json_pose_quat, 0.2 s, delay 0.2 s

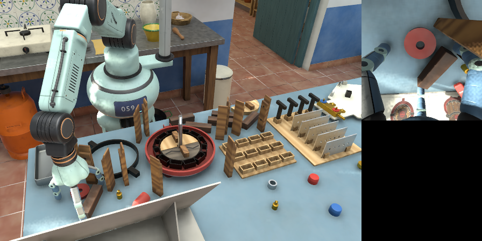R 531 -251 22, 4 6 -100, 49 87 7, 127, tips 0 -71 147, 63 34 147, -63 34 147. Base. Camera 1129 -180 687, -75 29 -59, 36 93 1
{"arm": {"position": [0.531, -0.251, 0.022], "rotation": [0.011, 0.255, 0.966, 0.034], "gripper": 0.127, "thumb": [0.000, -0.071, 0.147], "index": [0.063, 0.034, 0.147], "middle": [-0.063, 0.034, 0.147]}, "base": [0.000, 0.000, 0.000]}

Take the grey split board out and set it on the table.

{"arm": {"thumb": [0.000, -0.070, 0.147], "index": [0.063, 0.036, 0.147], "middle": [-0.062, 0.036, 0.147]}}
